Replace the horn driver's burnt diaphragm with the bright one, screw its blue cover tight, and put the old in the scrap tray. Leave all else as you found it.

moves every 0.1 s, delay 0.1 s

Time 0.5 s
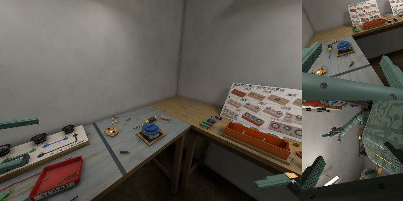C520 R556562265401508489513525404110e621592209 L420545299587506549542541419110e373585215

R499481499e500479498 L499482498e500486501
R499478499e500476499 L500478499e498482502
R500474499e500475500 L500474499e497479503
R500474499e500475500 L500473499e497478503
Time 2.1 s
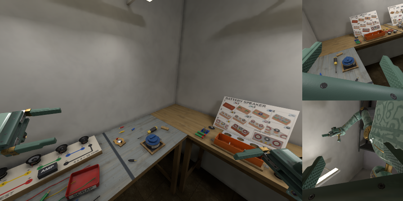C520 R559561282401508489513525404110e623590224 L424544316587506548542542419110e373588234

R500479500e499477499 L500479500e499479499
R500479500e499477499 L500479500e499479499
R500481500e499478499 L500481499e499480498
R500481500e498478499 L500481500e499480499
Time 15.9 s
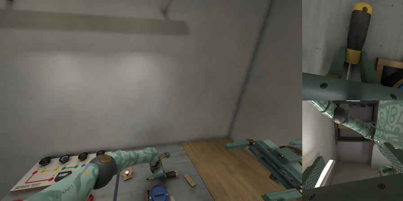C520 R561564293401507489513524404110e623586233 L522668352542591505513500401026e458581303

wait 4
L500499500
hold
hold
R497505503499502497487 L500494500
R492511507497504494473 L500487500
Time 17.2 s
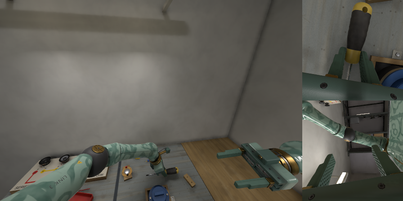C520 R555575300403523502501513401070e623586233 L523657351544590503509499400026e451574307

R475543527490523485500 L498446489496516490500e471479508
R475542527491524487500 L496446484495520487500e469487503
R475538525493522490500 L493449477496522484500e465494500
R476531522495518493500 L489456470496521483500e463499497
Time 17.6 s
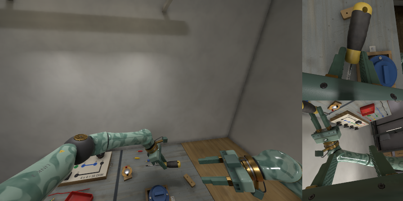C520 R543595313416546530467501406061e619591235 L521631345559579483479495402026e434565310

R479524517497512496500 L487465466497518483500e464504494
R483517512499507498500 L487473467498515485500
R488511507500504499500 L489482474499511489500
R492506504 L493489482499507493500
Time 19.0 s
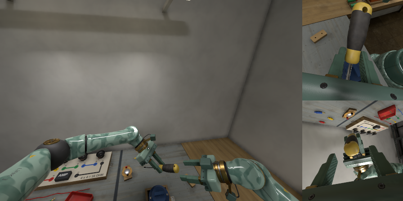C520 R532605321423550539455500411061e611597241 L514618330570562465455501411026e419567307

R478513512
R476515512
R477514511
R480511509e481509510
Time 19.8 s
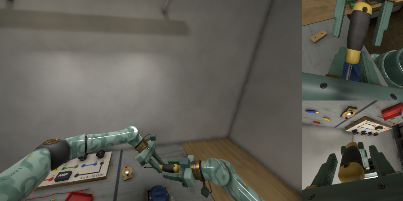C520 R517614329422549539455500411061e599603248 L514618330570562465455501411026e419567307

hold
R500500499500500500460
R500500499500500500460
R500499499500500500460
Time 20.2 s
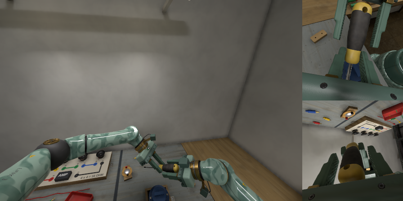C520 R517615329422549540455500411040e598603249 L514618330570562465455501411026e419567307

hold
hold
L500500500
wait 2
L500500500500500500529
hold
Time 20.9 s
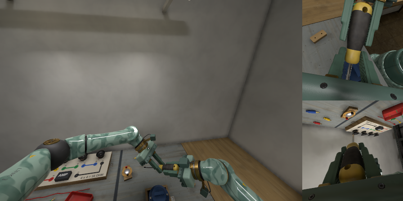C520 R517615329422549540455500411033e598603249 L514618329570562465455501411026e419567307

hold
hold
hold
hold
L498498500
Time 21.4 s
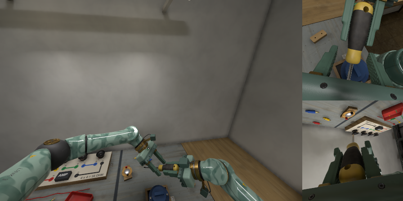C520 R517615329422549539455500411033e598603249 L514618330570562465455500411055e419567307

L494494502
L489491505502501500500
L484488508504503499500
L480488509509507498504
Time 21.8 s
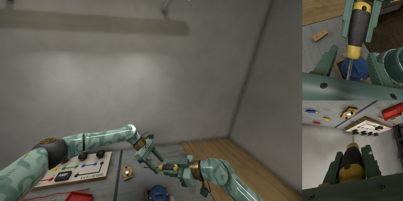C520 R517615329422549539455500411033e598603249 L511616331570563465454502411055e417566306

L479491510516512497500
R498500499497501499500 L479496510522517496500
R495500498493503497500 L480501508527521495500
R490499497486507494500 L481504507530524495504
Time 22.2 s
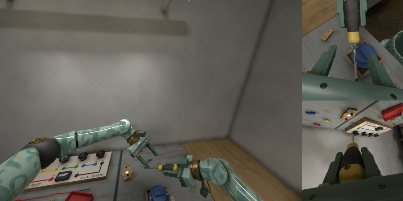C520 R516615329424552538453497412033e598602250 L501613336566569470435533431059e411565304

R485498494478513490500 L482505508530526496500
R481498492472519485500 L481505508530527497500
R477497491468524481500e473463553 L481506508530527497500
R475495489467528479500e469442560 L481505508530528498504
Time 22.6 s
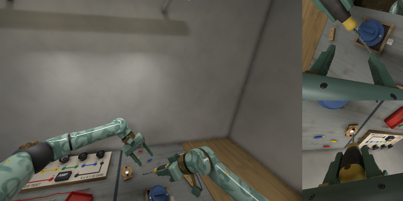C520 R509615326442576531433479428033e593597260 L494615339561576477421556475063e408566303

R475495488469531477500e460430558 L481505508529529499500
R479494489474532476500e450437544 L482504508528530500500
R483493490480529478500e446450529 L482505507527530501500
R486493492486522483500e454462517 L482504508527530502504
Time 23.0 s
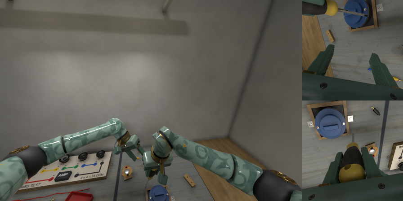C520 R499613321488599508402489481033e570566286 L485618343554583488427554543067e403568299

R490495494491515488500 L482504508526531503500
R494497496496509493500 L482505508525531504500
L482504508525532504500e492500495
L482504507524532505504
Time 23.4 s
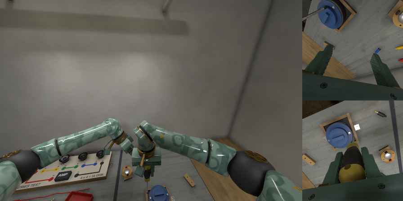C520 R495611320501600500400501496033e560560288 L478620347548588496452530583071e401570297

R500499499500500500500 L482504508524533506500
L482504508523533507500
L481504508522533508500
L481504508521534510504
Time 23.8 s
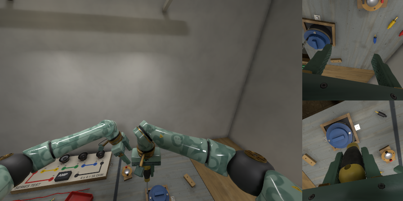C520 R495611319501600500400501497033e560559288 L469622351540591507505490599075e397571294

L482504508520533510500
L482504508520533511500
L482504508519534512500
L481504508519535513505
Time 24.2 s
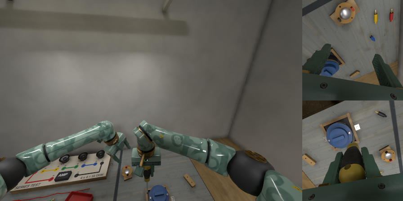C520 R495611320501600500400501497033e560559288 L461624355532593517555467577079e394572292

L481503508518534513500
L481503508517534515500
L482504508516534516500
L482503508515534516504
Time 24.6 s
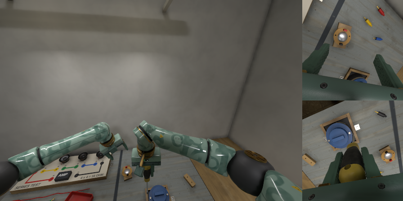C520 R495611320501600500400501497033e560559288 L454626358525593526587467536084e392572290

L482503508515534517500
L483503507513531517500
L484502506511528516500
L488501505509522512500
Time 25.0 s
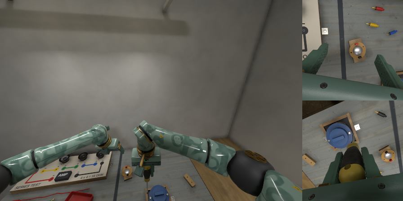C520 R495611320501600500400501497033e560560288 L446627362517592535598488484088e389572287

L492501503506515509500
L495501502503508505500
L499500500501503502500
hold
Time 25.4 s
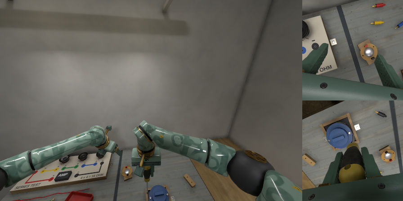C520 R495611320501600500400501497033e560559288 L443628363515591539593500464088e388572286

hold
hold
R501501500500506500500
R501502500500515500500
R501503500500526501500e500503500
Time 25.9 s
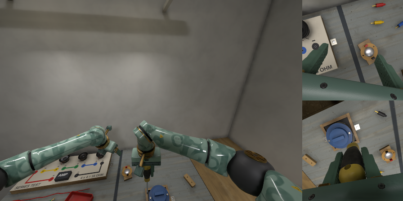C520 R496612320501600500400501503033e560560288 L443628363515591539593500464088e388572286

R502505500500536501500
R503507500500546500500e502505499
R503508501500553500500e500503500 L500500500
R503508501500556500500e502504499
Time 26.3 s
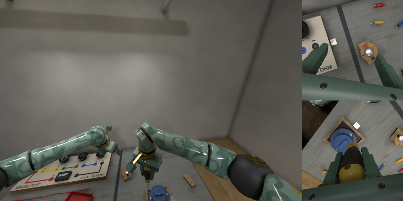C520 R496614320500600500413500550033e560562288 L443628363515591539593500464088e388572286

R504508500499556500500e502505499
R504508500499556500500e502504499
R503508501500555500500e502505499
R503507501500549499500e502504499
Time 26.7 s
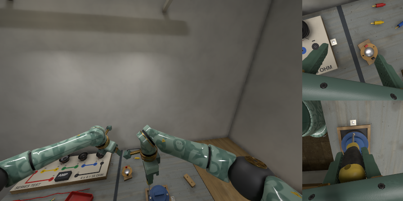C520 R498619321500600499490501600033e561565287 L443628363515591539593500464088e388572286

R502505500500542500500e501505499
R501503500500531500500
R501502499500519500500 L500499499
R501501499500510500500
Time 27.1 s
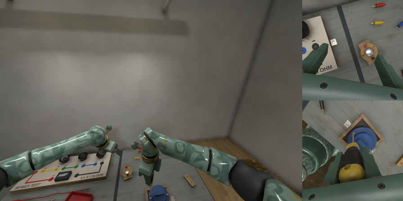C520 R499621321500600499544501590033e562567287 L443628363515591539593500464088e388572286

hold
hold
R499501501
R498502501
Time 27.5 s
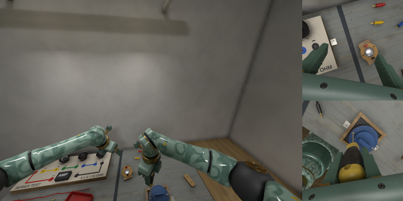C520 R499621321499600499549501587033e562567286 L443628363515591539593500464088e388572286

R498502501
R500503500
R501504499
R501506499
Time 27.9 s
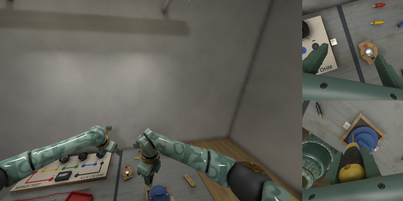C520 R498622321500600499549501587033e561568286 L443628363515591539593500464088e388572286

R500508500
R500510500500496499500
R501510500500476500500
R502510500500454500500
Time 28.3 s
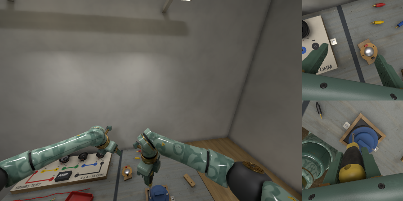C520 R498622322500600499543501590033e561567287 L443628363515591539593500464088e388572287

R502510500500443500500
R501510500500440500500
R501510501500440499500
R501510501501440499500
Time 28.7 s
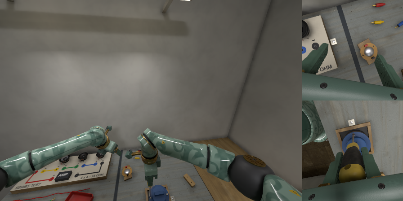C520 R498622321500600498462502593033e560561289 L443628363515591539593500464088e388572287

R502510501501440500500
R502510502501441500500
R501510502501441501500e502498500
R501510502502440501500e502499501
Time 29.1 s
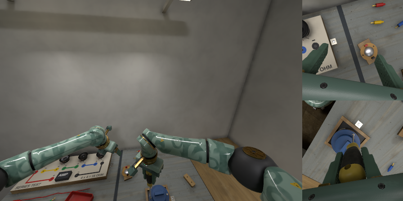C520 R498622321501600498408502540033e560556289 L443628363515591539593500464088e388572287

R501510502502440501500
R500510502501440501500
R500510502501440501500
R500510502501440501500
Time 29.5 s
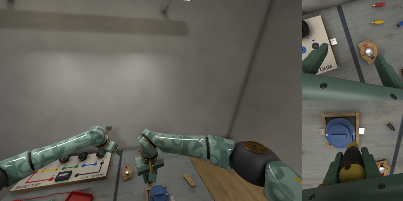C520 R499622321502600499411501454033e560552290 L443628363515591539593501464088e388572287

R500510502501440501500
R500510501501441501500
R500510501500441501500
R500510502500440501500
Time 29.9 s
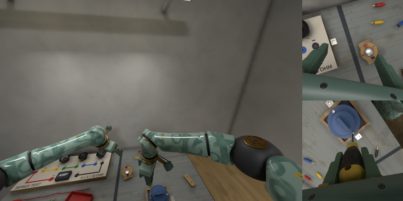C520 R498622322501600500491500400033e560547290 L443628363515591539593500464088e388572287

R500510502500440501500
R500510501501439501500
R500510501501439501500
R500510502501441501500e501504500
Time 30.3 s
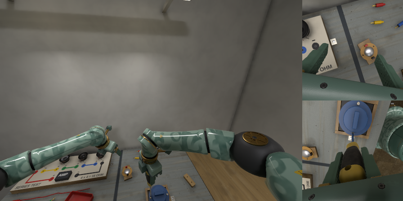C520 R498622322500600499563499423033e559545290 L443628363515591539593500464088e388572287

R500510502501440501500
R500510502501444501500
R500510502501464501500
hold
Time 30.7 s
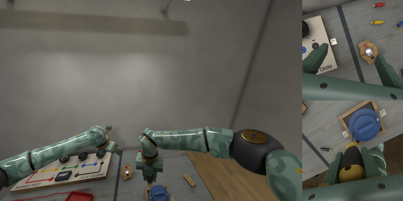C520 R498622322500600498600500504033e558543290 L443628363515591539593500464088e388572287

hold
hold
R500507501
R500503501
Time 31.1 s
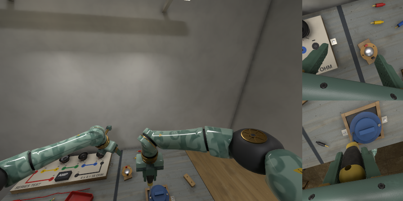C520 R498622321500600498600500508033e558543290 L443628363515591539593500464088e388572287

R500499502
R499495501
R500494499501505501500
R501497499500513500500
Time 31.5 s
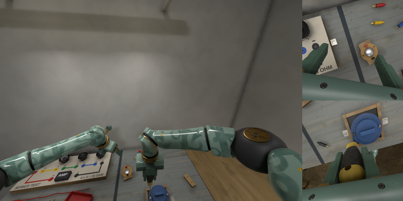C520 R498621321499600499600501508033e559542289 L443628363515591539593500464088e388572286

R500500500500524500500
R500501500500535500500
R500500500500544500500
R500500499500549500500
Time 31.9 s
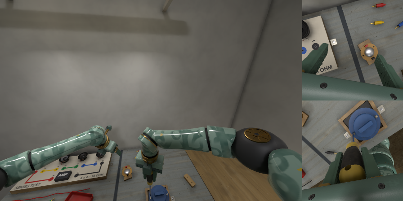C520 R498621321499600500594500466033e559543289 L443628363515591539593500464088e388572286

R500501499500552501500
R500501500500553501500
R500501500500553500500e502509500
R500501499499553500500
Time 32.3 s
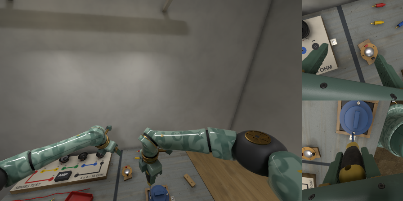C520 R498621322499600500543500410033e560545289 L443628363515591539593500464088e388572286

R500501499500553500500
R500501500500553500500
R500500500500553500500
R500500500500553501500
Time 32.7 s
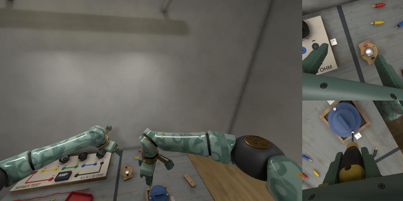C520 R498622322499600500456499410033e561549289 L443628363515591539593500464088e388572286

R500501499500554501500
R500501499500553500500
R500501499499553500500
R500502499499553501500e502513499
